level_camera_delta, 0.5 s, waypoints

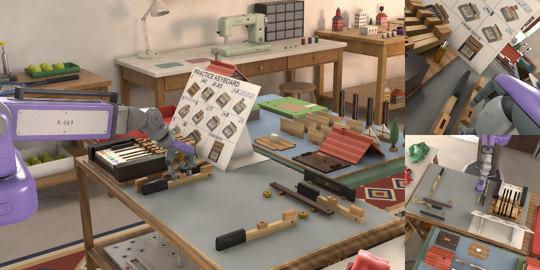R -87 666 1640, 0 100 0, 85 0 53, 19, tips 15 21 122, 15 74 123, 6 36 86, -9 31 78, -18 32 70. Base. Camera 714, -1 31 95, 100 4 0

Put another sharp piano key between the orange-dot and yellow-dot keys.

R500500500500500500487t500509499i501490499m500500499r500500499l500500501 B500500500
